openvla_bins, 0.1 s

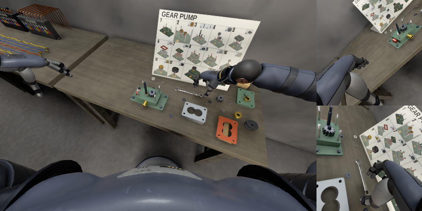R 215 -79 560, 0 52 85, -45 -76 46, 54, tips 15 12 124, 23 82 125, 6 81 126, -9 40 66, -22 39 60. L -391 -83 419, 0 52 85, -52 73 -45, 96, tips 15 12 123, 21 -106 124, 4 -106 125, -13 -107 122, -28 -104 102. Base. Head 1 58. Camera 1406, 0 -52 -85

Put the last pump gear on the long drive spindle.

146 127 130 128 123 120 145 128 128 128 128 128 128 128 128 128 128 128 128 128 128 128 128 128 128 128 128 128 255 128 128 128 128 128 128 128 128 128 128 128 128 128 128 128 128 128 128 128 128
